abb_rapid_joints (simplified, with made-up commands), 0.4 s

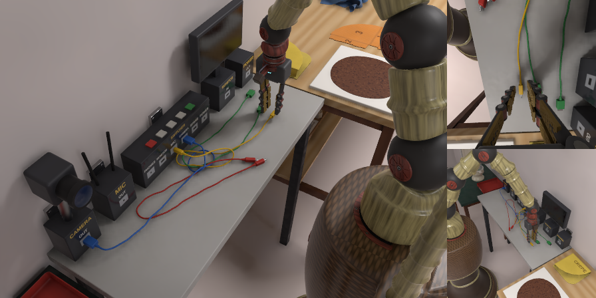R joints 30 27 12 111 -8 29 68, 482 -282 47, -1 -8 -100, 100 -1 -1, 28. Torso joints 225. Base. Camera 49 683 910, 38 -60 -71, -85 -53 0
MoveAbsJ [30.0,27.3,11.8,110.7,-8.2,28.5,67.6], v10, fine, tool0;
g_MoveTo 28.0;
Set_torso [224.9];
Set_base [0.0,0.0,0.0];

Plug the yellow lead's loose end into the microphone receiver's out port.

MoveAbsJ [30.1,29.1,13.1,110.2,-9.0,25.7,67.9], v60, fine, tool0;
